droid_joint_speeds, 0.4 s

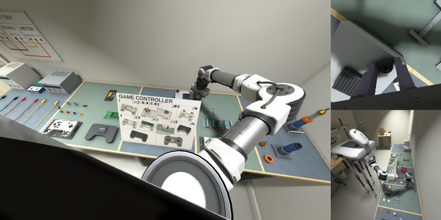R joints 39 103 -114 86 -74 68 67, 811 3 71, 0 0 -100, -43 -90 0, 31. Torso joints 676. Base. Head 21 54. Camera 239 26 658, 56 21 -80, 35 -94 0

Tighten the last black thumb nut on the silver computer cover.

[0.04, -0.11, 0.13, 0.01, -0.15, 0.11, -2.18, 0.71, 0.000, 0.000, 0.000, 0.000, 0.00, 0.00]
